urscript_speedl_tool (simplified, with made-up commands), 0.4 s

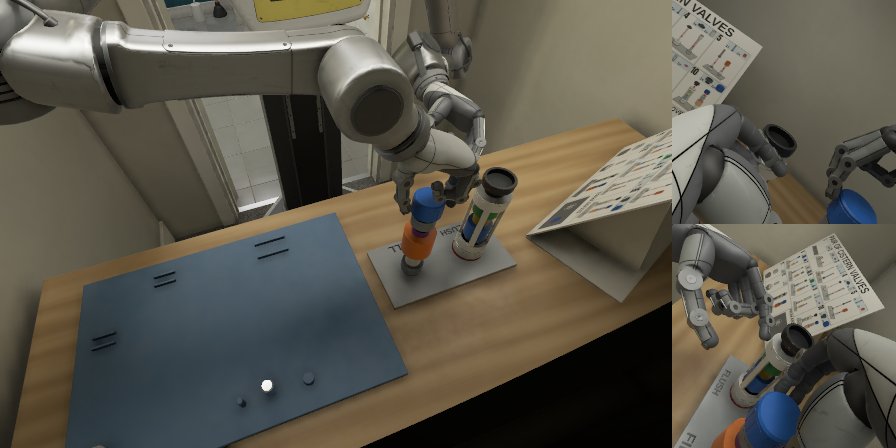R 123 391 346, 0 100 0, 97 0 23, 53, tips 13 16 134, 25 85 136, 7 85 135, -11 43 71. L 169 397 441, -35 36 -86, -92 1 38, 34, tips 13 -16 134, 16 -85 136, 6 -47 80, -11 -43 72. Base. Camera 600, -3 79 61, 100 3 0

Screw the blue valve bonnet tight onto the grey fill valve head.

right: speedl(in_tool([-0.001, -0.001, 0.000, 0.00, 0.00, 0.00]), a=5)
right: rq_move(125)
right: set_thumb([0.000, 0.000, 0.000])
right: set_index([0.000, 0.000, 0.000])
right: set_middle([0.000, 0.000, 0.000])
right: set_ring([0.000, 0.000, 0.000])
left: speedl(in_tool([0.003, 0.010, 0.143, 0.00, 0.01, -0.02]), a=5)
left: rq_move(174)
left: set_thumb([0.000, 0.000, 0.000])
left: set_index([0.000, 0.000, 0.000])
left: set_middle([0.000, 0.000, 0.000])
left: set_ring([0.000, 0.000, 0.000])
set_base([0.000, 0.000, 0.000])
